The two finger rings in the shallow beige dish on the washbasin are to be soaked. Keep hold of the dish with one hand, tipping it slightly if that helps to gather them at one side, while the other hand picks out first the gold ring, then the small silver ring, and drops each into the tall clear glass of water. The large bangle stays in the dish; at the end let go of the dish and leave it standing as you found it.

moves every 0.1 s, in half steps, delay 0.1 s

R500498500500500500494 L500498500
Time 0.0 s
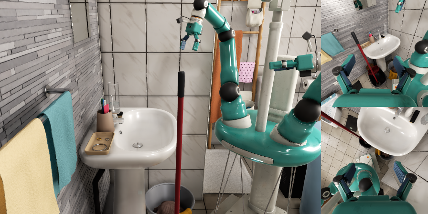C520 R538546587475594477449508586096e597532640 L606547492414523546551524583096e700525521

R494504487498504500500
R482512467496512497488
R469526445495520493500
R457540428491526493494
R452550419487530490500
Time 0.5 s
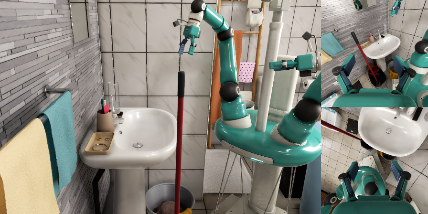C520 R533550579475594476459512590083e595530636 L606547492414523546551524583096e700525521

R454554417485532490493
R456558420485534488500
R456562422486538486493
R454564421484540486500
R451566425484542484493
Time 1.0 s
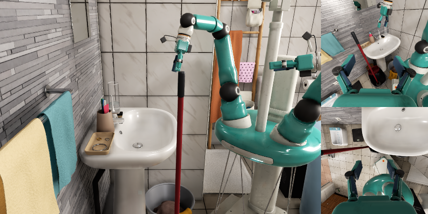C520 R520567557478594473492526596066e585525624 L606548492414523546551524583096e700525521

R451566429484544482500
R447564430482546482493
R438564433483548480500
R431562438483550478493
R425558444485552480500
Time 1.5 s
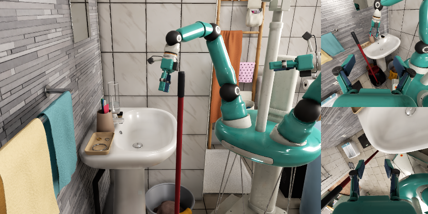C520 R505585538483593467537537585052e569525608 L606548492414523546551524583096e700525521

R420556449485552480494
R415552454485550480500
R409548460485550480493
R403544467487548480500
R401542473487546480493
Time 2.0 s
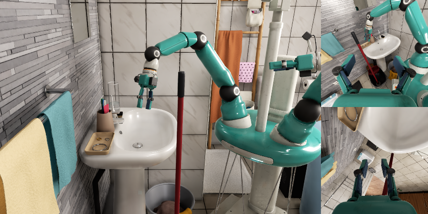C520 R483600525485592463578534553036e550534592 L606548492414523546551524583096e700525521

R398540480484546482500
R395538488484546482494
R402544493484542482500
R414560495486536486500
R436570494489526490500
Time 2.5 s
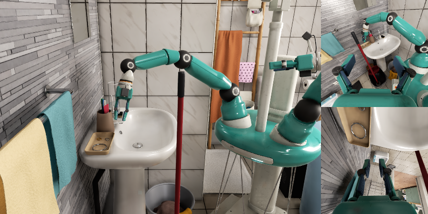C520 R456613521486589457597521513025e530556579 L606548492414523546551524583096e700525521

R461570491493516495500
R481558489496508497500
R493542493
R497524496
hold
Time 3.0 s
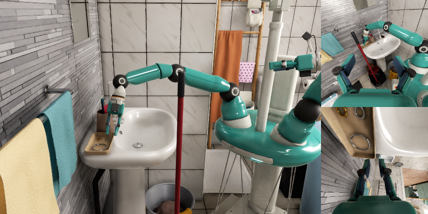C520 R448629519485588455598517502025e522572575 L606548492414523546551524583096e700525521

R500498500
hold
hold
hold
hold
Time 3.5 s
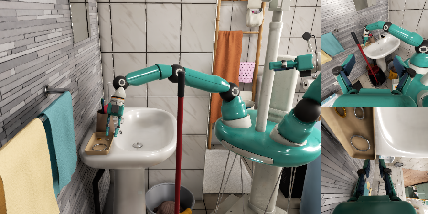C520 R448630519485588455598518502025e522573575 L606548492414523546551524583096e700525521

R502494500
hold
hold
hold
R498514498
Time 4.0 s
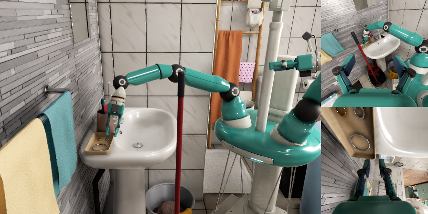C520 R448629519485588455598518502025e522573575 L606548492414523546551524583096e700525521

R495528493
R493536489
R493536489
R495532491
R497524496
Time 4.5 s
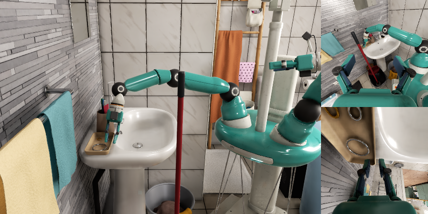C520 R447638516485588455598517502025e521578572 L606548492414523546551524583096e700525521

R499520496
R499514496
R500508498
hold
hold
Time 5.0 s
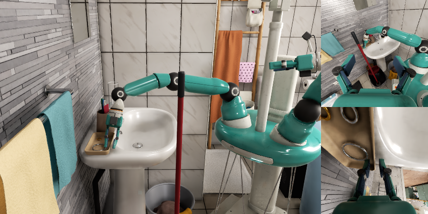C520 R446643515485588455598518502025e520582571 L606548492414523546551524583096e700525521

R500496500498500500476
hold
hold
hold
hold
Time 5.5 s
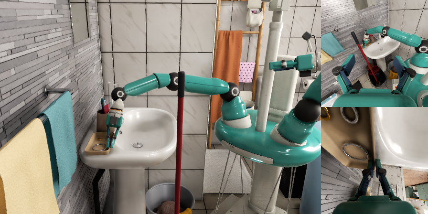C520 R446642515485588454598517502004e520583571 L606548492414523546551524583096e700525521

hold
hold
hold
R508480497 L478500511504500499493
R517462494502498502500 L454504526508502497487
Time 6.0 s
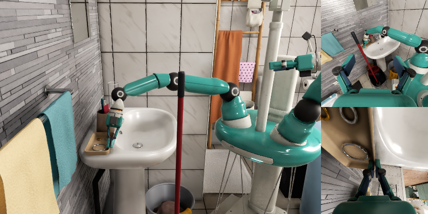C520 R447642515485588454598517502003e520583571 L605548492414523546551524583096e700525521

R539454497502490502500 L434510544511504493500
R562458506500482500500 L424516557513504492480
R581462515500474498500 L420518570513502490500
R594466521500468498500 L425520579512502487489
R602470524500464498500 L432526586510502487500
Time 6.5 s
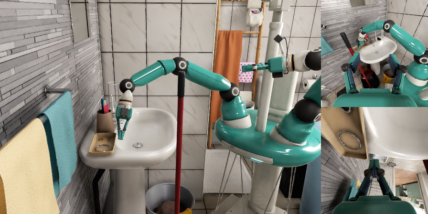C520 R461632516491588452597518516000e526564577 L586552506418524551555511583075e696525512

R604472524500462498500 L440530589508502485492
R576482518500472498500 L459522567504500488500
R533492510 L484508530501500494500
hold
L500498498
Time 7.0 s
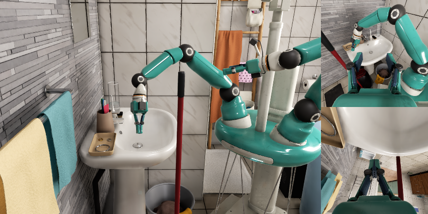C520 R479627521502588452591518537000e534549585 L575557522421530554557502582063e689524507

hold
hold
R478498495500506500524
R451500489500514500500
R425506488500522500500
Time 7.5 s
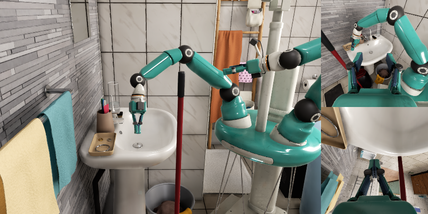C520 R476627520501588452592518534002e533551585 L575557522421530554556502582063e689524507

R409508488500528500500
R413508488500528500500
R426508492500526502500
R446504497500522502500
R466502500500514502500
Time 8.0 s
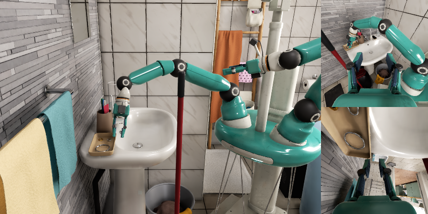C520 R455630517490588453598517512024e525566577 L575557522421530554556502583063e689524507

R484500500500508502500
hold
hold
R500496500
hold
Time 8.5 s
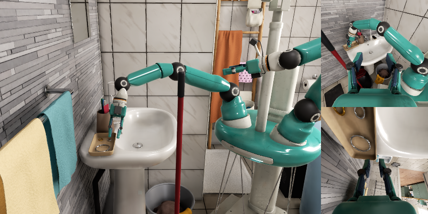C520 R451631517487588454598518507024e523570575 L575557522421530554557502582063e689524507

hold
R500518498
R499538494
R497544492
R497536492
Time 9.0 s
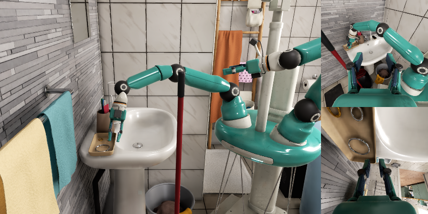C520 R451636516487588454598518507024e522572575 L575557522421530554557502582063e689524507

R499528494
R501522494
R501512496
hold
hold
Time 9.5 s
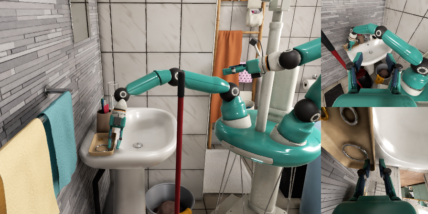C520 R451643514487588454598518507024e521577573 L575557522421530554557502582063e689524507

R500496502500500500476
hold
hold
hold
hold
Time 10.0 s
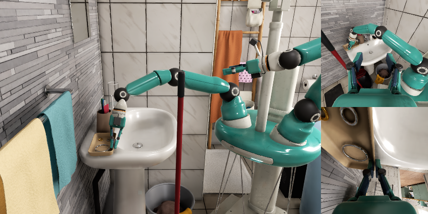C520 R450643515487588454598518507004e521577573 L575557522421530554557502582063e689524507

hold
hold
hold
R509478495 L497500522500500498461
R521460493500498500500 L490504547501500496500
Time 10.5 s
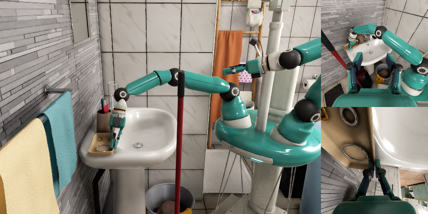C520 R451643515487588454598518507003e521577573 L575557522421530553556502583063e689524507

R544452500500488500500 L484512573501502492500
R567454511500480500500 L481518586502502488500
R588458520500472500500 L470524591500502486500
R602462524500464500500 L459528583498502484500
R607468526500462500500 L438532558498500482500
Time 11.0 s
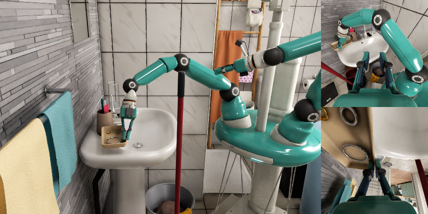C520 R467632516495587452596518523003e528560579 L568563543425538555557496582024e683523506

R607472532500460498500 L419534530497500479500
R604478536502460498500 L414536495497498479500
R602480538502460498500 L418538467496498481500
R601484542500460498500 L424542448494496481500
R597486547500460500500 L431548438494494481500
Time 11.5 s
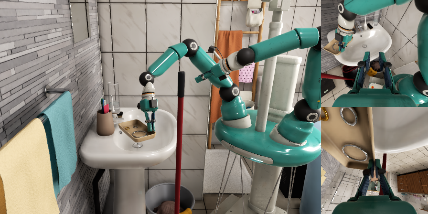C520 R496626525512588453581518555003e539543589 L547573544433553553555488582024e657522507

R590488552500460500500 L440552434494492483500
R583490555500460498500 L449554431494492483500
R574492554502462498500 L455558431494492481500
R562494553502466500500 L458564434492492481500
R548496549500472500500 L461572446494492485500
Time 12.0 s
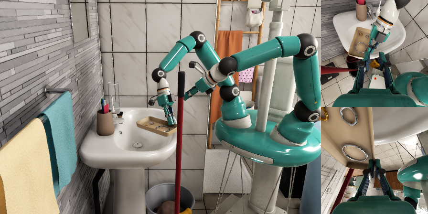C520 R518624539527588461557518580003e550534599 L532589526441567546547483586024e637529503

R539496541500476498500 L465576461495492489500
R528496532500482498500 L472572480497494494500
R519498523500488500500 L478562495497498496500
R510498513 L485548504
L491532507
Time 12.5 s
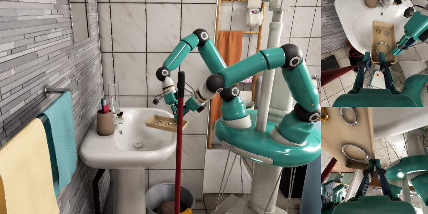C520 R526624548534587466542518589003e554532603 L524608519446573541542482589024e623538499

R500496500500498500500 L497516504
hold
hold
hold
hold
L500496502
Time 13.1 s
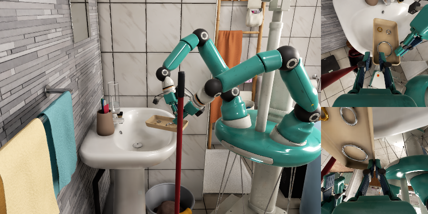C520 R526623548535587466542518589003e554532603 L523611519445573540542482589024e621540499

L502494502
L502494502
hold
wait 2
L495516507
L488534515
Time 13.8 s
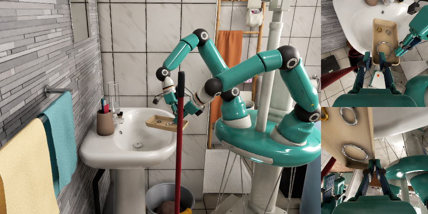C520 R526623548535587466542518589003e554532603 L523611519445573540542482589024e621540499

L486540514
L487534510
L491528509
L495522507
L497512504
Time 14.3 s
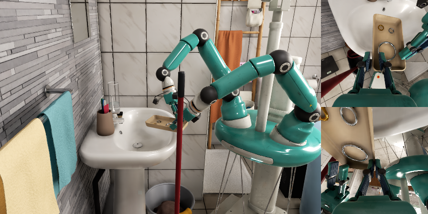C520 R526623548535587466542518589003e554532603 L519621522445573541542482589024e615544500

hold
hold
L502496500500500500476
hold
hold
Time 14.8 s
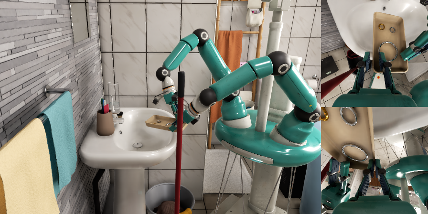C520 R526623548535587466542518589003e554532603 L519622523445573540542482589024e614545500

hold
hold
hold
L501498504
hold
